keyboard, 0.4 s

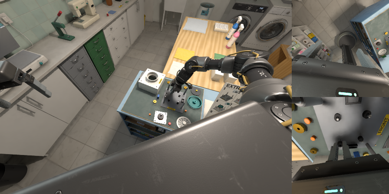R 208 688 483, -20 98 4, -21 0 -98, 15. L -386 290 175, 0 100 0, 94 0 34, 110. Base. Head -20 58. Camera 743, 0 85 53, 100 0 0

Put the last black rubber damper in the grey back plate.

R> f16 x14
